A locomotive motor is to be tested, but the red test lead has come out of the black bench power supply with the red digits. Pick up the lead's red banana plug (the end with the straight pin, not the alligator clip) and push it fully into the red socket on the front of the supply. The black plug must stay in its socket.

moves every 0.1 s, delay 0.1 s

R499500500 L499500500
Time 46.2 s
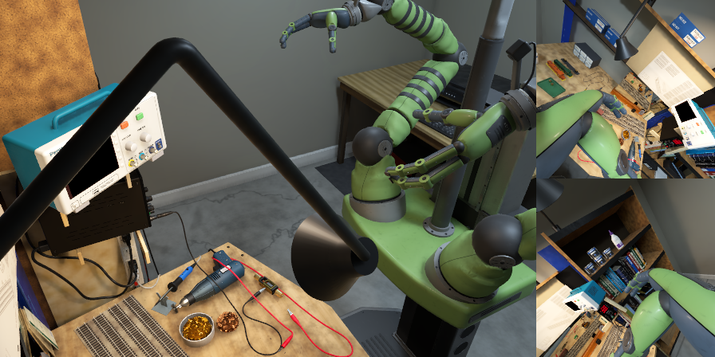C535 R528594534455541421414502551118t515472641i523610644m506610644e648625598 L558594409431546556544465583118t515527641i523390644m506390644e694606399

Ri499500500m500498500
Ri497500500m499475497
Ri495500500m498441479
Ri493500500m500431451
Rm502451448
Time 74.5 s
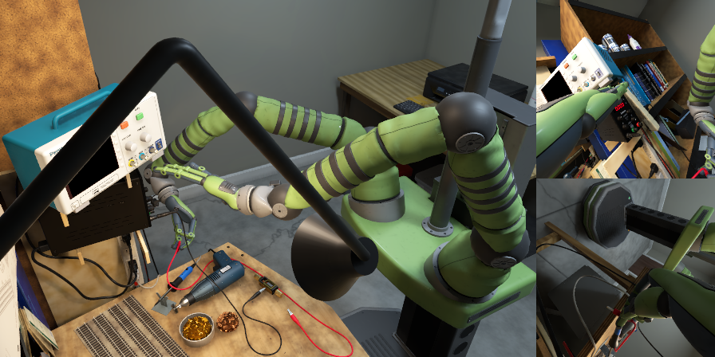C535 R435730499496529404589544510000t516536646i514556645m506534576e488640545 L458670461438575524570567473031t563378585i527338612m504326619e585590419

R512472501505490519500
R511472499505490519500
R511472499505490519500
R511472499505490518500m501500496
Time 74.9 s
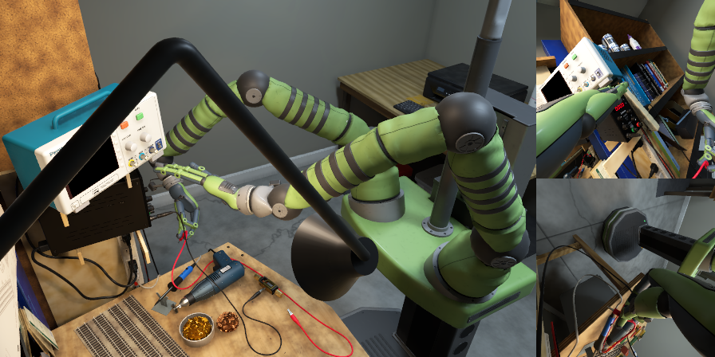C535 R439720499500535406574563523000t516536646i514556645m506534576e496624544 L458669461438575524570567473031t563378585i527338612m504326619e585590419

R511472499505490518500
R511472499505490519500
R511472498505490519500
R511472497505490519500
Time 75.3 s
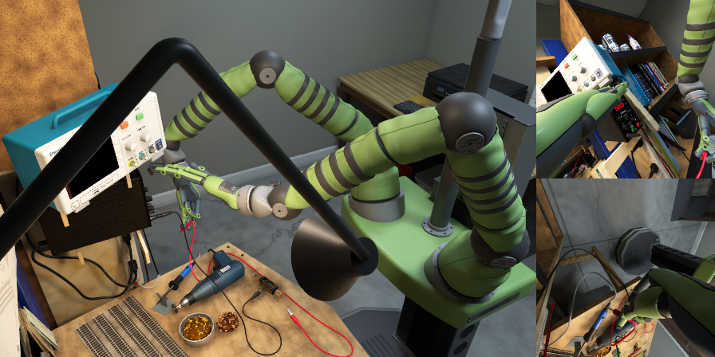C535 R442711499503541409554576536000t516536646i514556645m507534575e506610544 L458669461438575524570567473031t563378585i527338612m504326619e585590419

R510472495505490519500
R509471493505491519500
R507471490505491519500
R506471488505491519500m500500496
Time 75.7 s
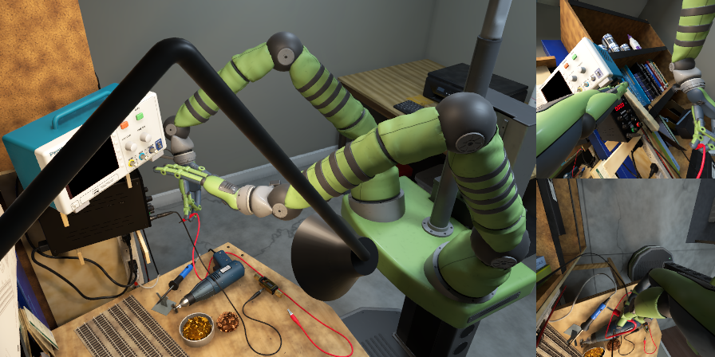C535 R445701497503547412530584546000t516536646i514556645m507534575e517599545 L458669461438575524570567473031t563378585i527338612m504326619e585590419

R505471486505490519500
R505471485505490518500
R505471485505490518500
R505471485505491518500
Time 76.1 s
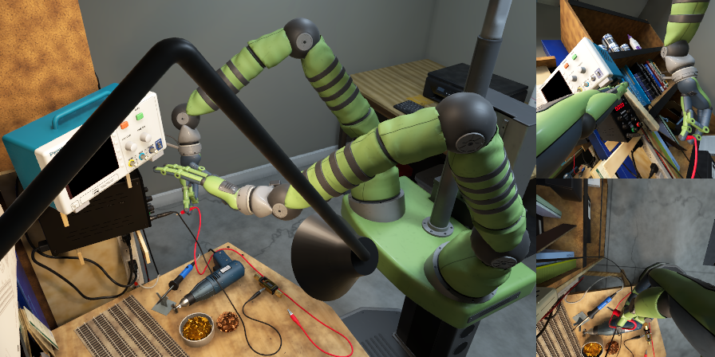C535 R446691492502553415504584553000t516536646i514556645m506533575e527592546 L458669461438575524570567473031t563378585i527338612m504326619e585590419

R503471485505491518500
R500471484504492517500
R497474484503493514500
R494477485502495511500
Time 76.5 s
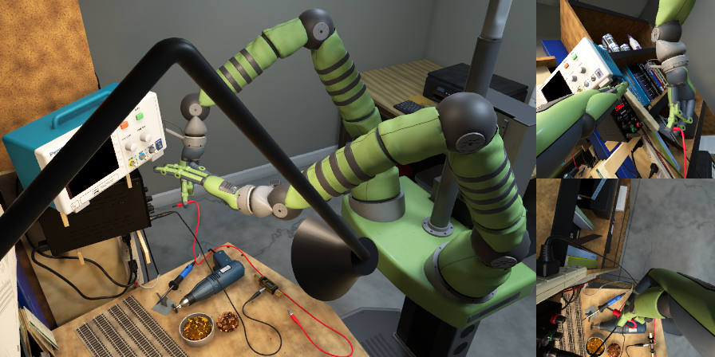C535 R446682487499558419480580557000t516536646i514556645m506533575e535587547 L458669461438574524570567473031t563378585i527338612m504326619e585590419

R494481488502496508500
R495487492501497505500
R498492495501499503500
hold
